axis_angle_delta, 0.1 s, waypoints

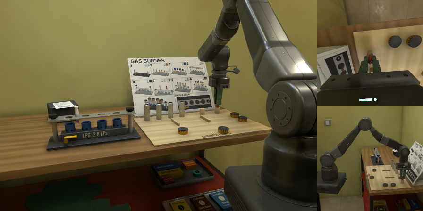R 689 -9 63, 0 0 -100, -97 -24 0, 13. Base. Camera -409 337 325, 97 -6 -24, -6 -100 -1

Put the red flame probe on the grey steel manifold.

position: 0.0 0.0 0.0; rotation: 0.60 -0.30 -0.74 0.1; gripper: 0.0
base: 0.0 0.0 0.0
